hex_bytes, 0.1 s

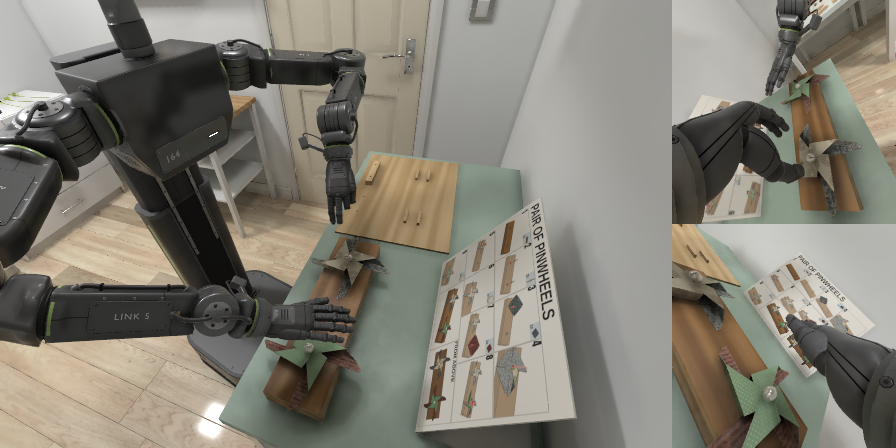R -84 563 309, 25 97 7, 96 -26 12, 24, tips 46 87 62, 22 120 82, 3 129 86, -15 121 82, -34 103 72. L -30 466 555, 0 100 0, -2 0 100, 50, tips 13 -8 104, 20 -70 105, 5 -71 105, -8 -34 56, -18 -32 50. Base. Camera 1438, -4 67 74, 100 6 0

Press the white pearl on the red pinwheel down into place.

7E27A47128D27DD7FFB25800800800800800800800800800800800800800800800800800800800800800623800800800800800800800800800800800800800800800800800800
